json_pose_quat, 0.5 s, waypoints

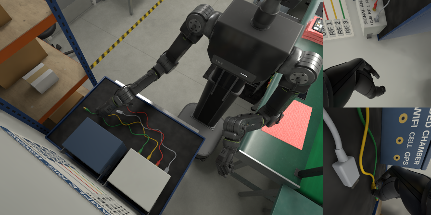R 536 -474 13, 10 -74 -66, 99 13 1, 0, tips 13 33 104, 13 52 107, 5 37 60, -8 34 53, -18 33 48. L 466 209 134, 35 74 -57, -91 42 0, 13, tips 13 -21 104, 12 -57 106, 5 -36 62, -8 -33 56, -18 -33 49. Base. Camera 714 20 958, -37 -23 -90, -57 82 3
{"right": {"position": [0.536, -0.474, 0.013], "rotation": [0.311, 0.602, 0.685, -0.268], "gripper": 0.000, "thumb": [0.013, 0.033, 0.104], "index": [0.013, 0.052, 0.107], "middle": [0.005, 0.037, 0.060], "ring": [-0.008, 0.034, 0.053], "little": [-0.018, 0.033, 0.048]}, "left": {"position": [0.466, 0.209, 0.134], "rotation": [0.392, -0.478, 0.746, 0.248], "gripper": 0.013, "thumb": [0.013, -0.021, 0.104], "index": [0.012, -0.057, 0.106], "middle": [0.005, -0.036, 0.062], "ring": [-0.008, -0.033, 0.056], "little": [-0.018, -0.033, 0.049]}, "base": [0.000, 0.000, 0.000]}

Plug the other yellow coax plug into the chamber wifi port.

{"right": {"position": [0.533, -0.462, 0.043], "rotation": [0.333, 0.513, 0.757, -0.228], "thumb": [0.015, 0.052, 0.096], "index": [0.017, 0.025, 0.095], "middle": [0.005, 0.037, 0.056], "ring": [-0.008, 0.034, 0.051], "little": [-0.017, 0.033, 0.046]}, "left": {"position": [0.466, 0.208, 0.135], "thumb": [0.014, -0.021, 0.104], "index": [0.012, -0.057, 0.105], "little": [-0.018, -0.033, 0.048]}}
